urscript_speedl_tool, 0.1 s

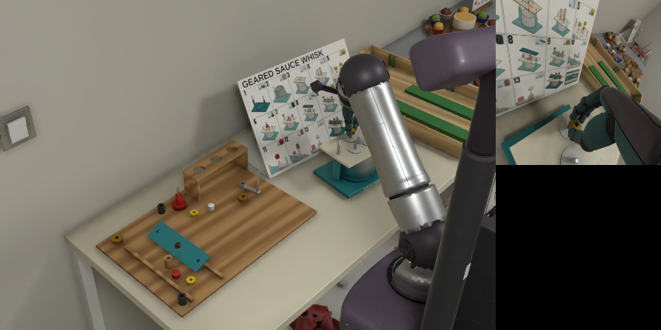R 280 1099 1567, 0 100 0, 38 1 92, 12, tips 15 32 124, 24 58 126, 6 61 125, -10 43 56, -22 42 51. Base. Camera 1248, -1 62 79, 100 1 0

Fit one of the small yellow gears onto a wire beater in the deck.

speedl(in_tool([0.001, 0.000, 0.023, 0.00, 0.00, 0.00]), a=5)
rq_move(254)
set_thumb([0.000, 0.000, 0.000])
set_index([0.000, 0.000, 0.000])
set_middle([0.000, 0.000, 0.000])
set_ring([0.000, 0.000, 0.000])
set_little([0.000, 0.000, 0.000])
set_base([0.000, 0.000, 0.00])
